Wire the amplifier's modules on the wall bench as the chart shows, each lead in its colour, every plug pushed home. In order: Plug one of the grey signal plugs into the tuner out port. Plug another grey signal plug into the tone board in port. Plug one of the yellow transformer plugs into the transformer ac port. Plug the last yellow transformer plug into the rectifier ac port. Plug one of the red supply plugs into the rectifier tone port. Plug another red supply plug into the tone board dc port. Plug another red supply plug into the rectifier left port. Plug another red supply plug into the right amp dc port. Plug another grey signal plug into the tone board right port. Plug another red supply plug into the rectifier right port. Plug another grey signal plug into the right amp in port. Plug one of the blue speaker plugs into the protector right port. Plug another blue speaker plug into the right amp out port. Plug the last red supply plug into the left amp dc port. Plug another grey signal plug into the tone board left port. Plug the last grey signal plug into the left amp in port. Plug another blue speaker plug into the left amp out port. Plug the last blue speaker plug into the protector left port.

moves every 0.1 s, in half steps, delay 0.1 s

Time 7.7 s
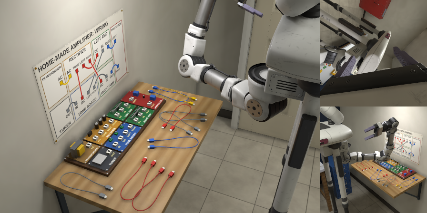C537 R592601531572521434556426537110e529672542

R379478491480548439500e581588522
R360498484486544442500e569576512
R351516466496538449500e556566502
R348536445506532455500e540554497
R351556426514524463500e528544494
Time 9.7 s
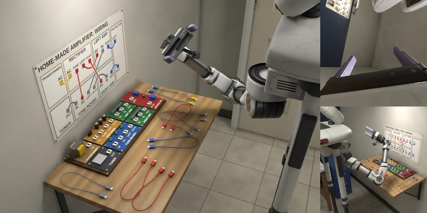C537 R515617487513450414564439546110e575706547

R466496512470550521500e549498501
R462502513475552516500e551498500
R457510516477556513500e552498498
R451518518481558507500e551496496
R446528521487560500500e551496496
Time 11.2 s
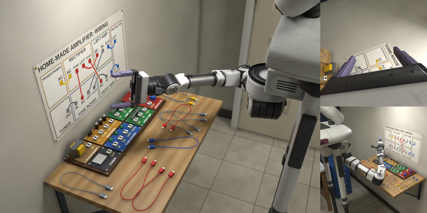C537 R451669492412487454503402521110e585691553

R455600461451500408500e422458508
R469594462457506412500e424462502
R480586463460512415500e427460499
R489578463466516417500e428458496
R498570463469520420500e428458492
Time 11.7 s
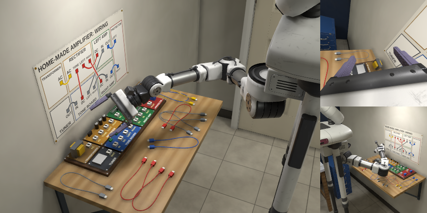C537 R441695482421537450438447559110e565681555

R507562464475524423500e431458488
R515554466479526426500
R520544467485528430500
R523536469488528433500
R524528471493530437500
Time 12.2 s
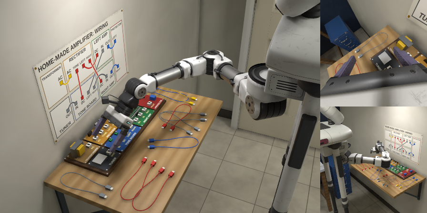C537 R443711473448571452439508579110e548672552

R528520474496530440500
R530512475501530445500
R531506477502530448500
R531502477506530451500e457474474
R532498478507528455500e455480470
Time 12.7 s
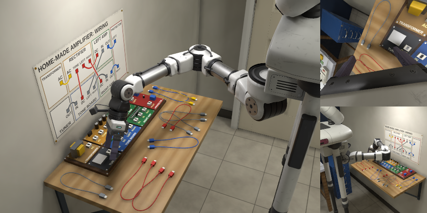C537 R450716466478589460474535590110e534663545

R530494479509526458500
R529490482512526464500
R529488482513524465500
R528484485512522470500e469480472
R525484486513520472500e473488475
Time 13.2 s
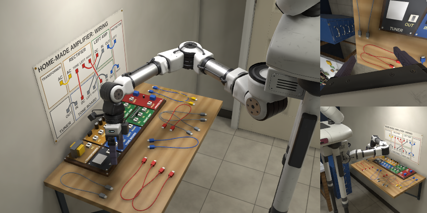C537 R458714461504595470510530595110e524656538

R523482487512520474500e476486476
R520482486513518476500e475482474
R519484489513516481500e478486477
R517484490512512483500e482488480
R516484492510512484500e485488483
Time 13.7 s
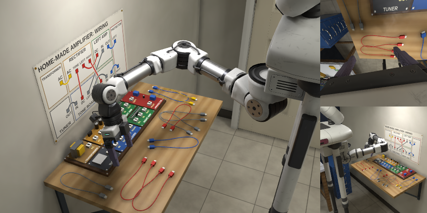C537 R464709458520596479531514594110e517652532

R514486491509510487500e485490483
R511488495508508489500e490492487
R509490496507506492500
R507492497506506493500
R505494497
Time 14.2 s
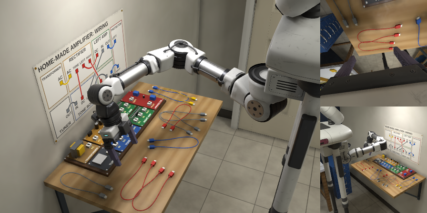C537 R467706456529594485540503592110e514650528

R504496498501502497500
hold
hold
hold
R496488497498500496460
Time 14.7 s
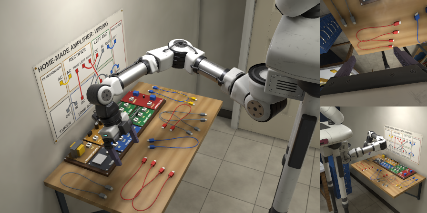C537 R468705456531594485542500591110e514649527

R489482496498500492460
R470496488494500483460
R448520478491500476500
R430542469487500473460
R422552466487500473460
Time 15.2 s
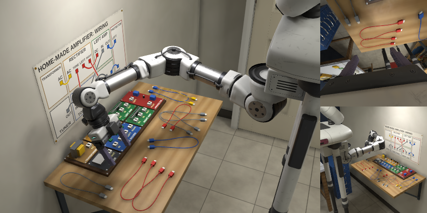C537 R460705452544588480542499591084e508653520

R426556469488500475460
R431556470492500477462
R446558474494500483500
R461560478494500487500
R473560484495500489500
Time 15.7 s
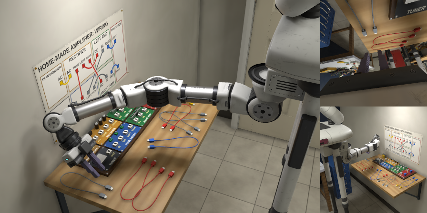C537 R443719445561575473542499591025e494667492

R485552487497500493500
R496540491500500496500e496516440
R501522497
hold
hold
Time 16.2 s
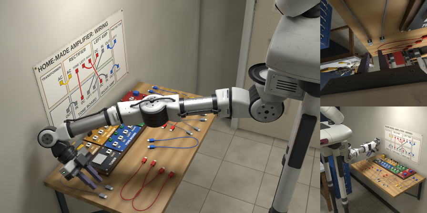C537 R441729442564571471542499591025e491674473

hold
R502514495502498504500
R508530489501498506500
R514546487502500508500
R515552489501500506500
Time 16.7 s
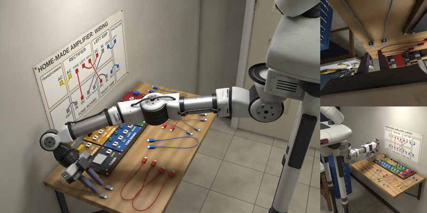C537 R442733441562573472541499591025e492674476

R509542491502500504500
R505528496
R502512499
hold
hold
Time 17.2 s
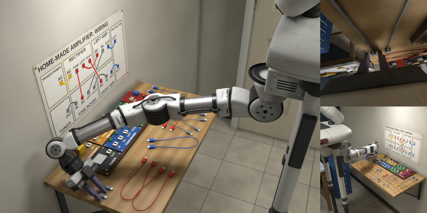C537 R444740440561575473541500591025e493678481

R502506499500500500475
hold
hold
hold
hold
hold
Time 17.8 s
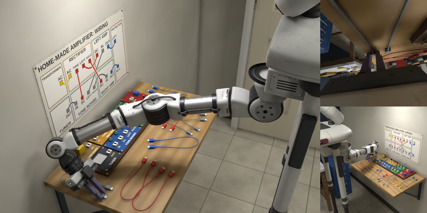C537 R444740440560575473542500591013e493678481

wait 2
R501492502502502504500
R501476502504506509500e502470547
R500450509510514517500
R500432520515524526500
R499428531520534533500
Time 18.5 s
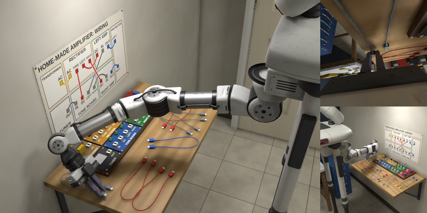C537 R444736440554580473546499589013e494672490

R501434539523542536500
R501446546527546534500e549414590
R501456550528546531500e543412564
R500466551531546528500
R500474553533546524500
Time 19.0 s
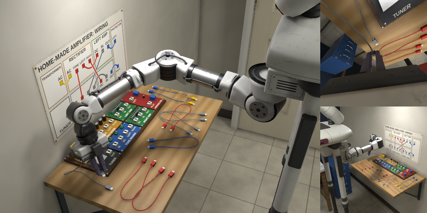C537 R444721451519596480575499567013e505651515

R499480555536546521500
R499484555537548518500
R499488555538548515500e507462490
R499492555539548513500e495490489
R499496555541548507500e484506481
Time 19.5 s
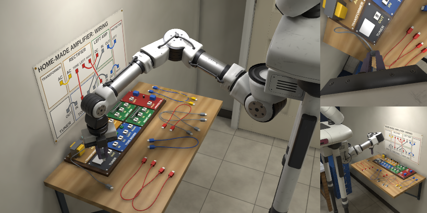C537 R444716463499600505594499534013e510635518

R500500557542548505500
R500500557543548502500
R498500558541548498500
R500510557540548495500
R499520555540546490500
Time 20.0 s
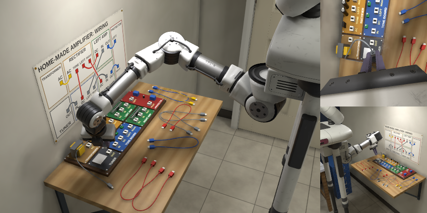C537 R444715480506590544599500486013e505635510

R501538544535538490500e461536441
R500550529529528491500e467538443
R500546515519516493500
R500536504511508495500
R499518503
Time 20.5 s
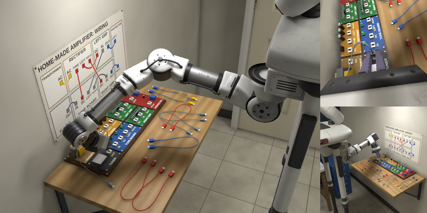C537 R444723489528574561591501458013e497645497

R500508500
hold
hold
hold
hold
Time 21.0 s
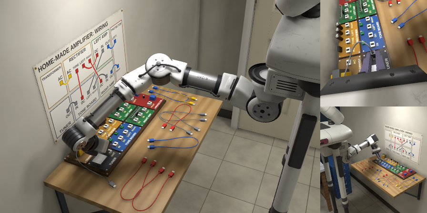C537 R444727490530572563590500456013e496647496

hold
R497506499
R497512499498500501500
R497516499
R500514500
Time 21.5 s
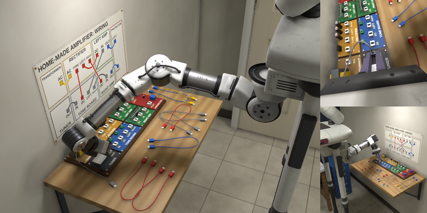C537 R444728489530572562590500456013e496648496

R500514500
R500512500
R500514500
R500514500
R500514500
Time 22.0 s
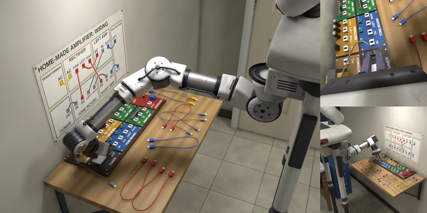C537 R444730490530572562590501456013e496650495

hold
hold
R500516500
R500522500
R500526500
R500526500
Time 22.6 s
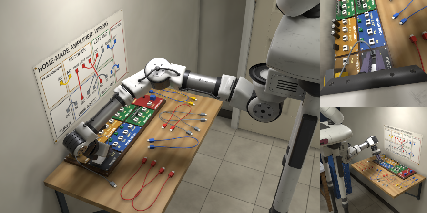C537 R444732489530572563590501456013e495651495

R500524500
hold
hold
R500514500e503494505
R500504500495498503512
R500502500
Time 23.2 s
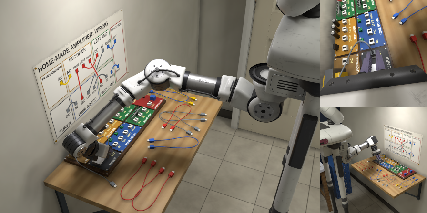C537 R444732489530571563590501456013e495651494

hold
R500502500498500501500
hold
hold
R500498500
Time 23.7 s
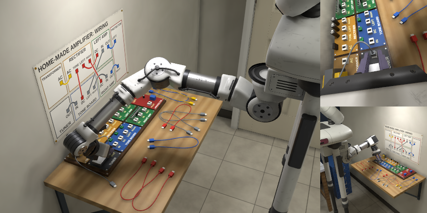C537 R444732489530572562590501457025e495650495

R497490493496500502500
R494476483493498503500
R489450468484492508500
R486424456474484510500e522436523
R487408453464476512500
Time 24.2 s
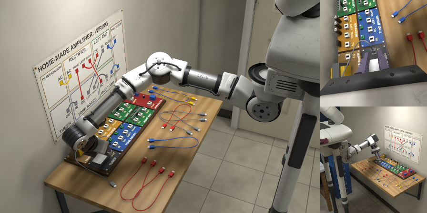C537 R442725485524578557592501460025e497646497

R491404458458468513500
R497414466454464510500e551456576
R500426471452462507500e552484582
R501440478452460505500e545506578
R501454479453460502500e540514567
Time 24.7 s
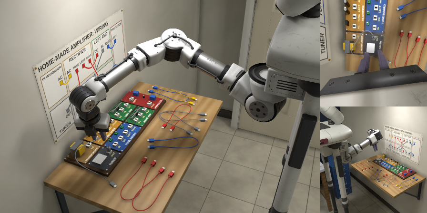C537 R441703475503596527599500489025e508632512

R503468479453460498500e530526554
R502478477453460493500e520540543
R501488478454460491500e508552532
R501498479455458488500e499560521
R503512479455458484500e487566506
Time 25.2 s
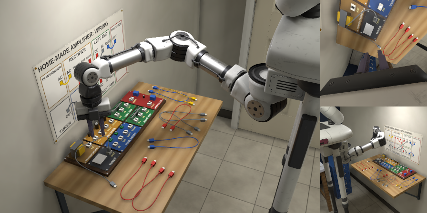C537 R441696469504599486597499526025e515640525

R502524477456458481500e474562488
R503540474459458479500e468564475
R504554476463460478500
R505578478466462474500
R504598480471468476500
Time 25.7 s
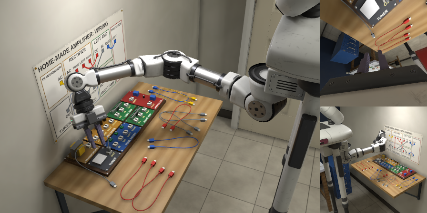C537 R442705463532585457580500560025e508657522

R506606484477476480500
R507598488484484485500e480560452
R505574491491492491500
R502546495496496497500
R502522499
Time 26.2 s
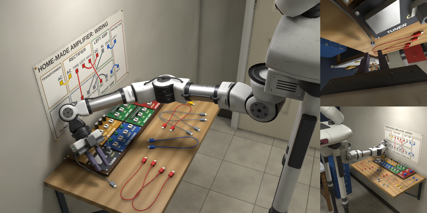C537 R443728460551571451569499572025e501675508

R500506500500500500500
R500500500
hold
R502500499
R506502495
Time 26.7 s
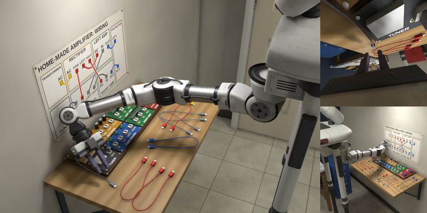C537 R444730460551571451569500572025e501677507

R516508486
R528518474
R536528468
R531532472
R519534480e508512507
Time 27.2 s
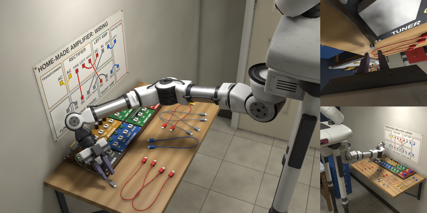C537 R450734454551571452569500572025e503680511

R509526491
R505518496
R502510499
hold
hold
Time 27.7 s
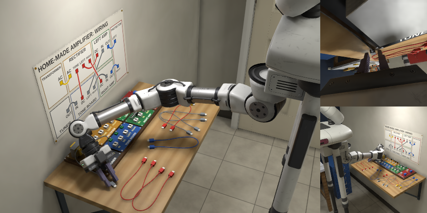C537 R451739452551571451569500572025e504682512

R500500500500500500475
hold
hold
hold
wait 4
R500488500504498503500
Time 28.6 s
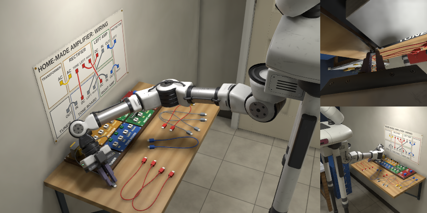C537 R451739452551571451569500572013e504682512

R499474503508494507500
R500452509515484517500
R499438516518474525500
R498434525522464532500
R498440534522458534500e503426516
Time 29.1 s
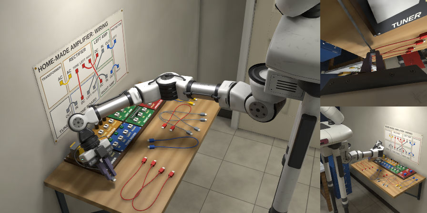C537 R451731454547580464561500579013e504674514

R498450538519454535500e510430522
R497458541515454537500e517438527
R498466543512454536500
R499470545508452536500
R497472546504452538500
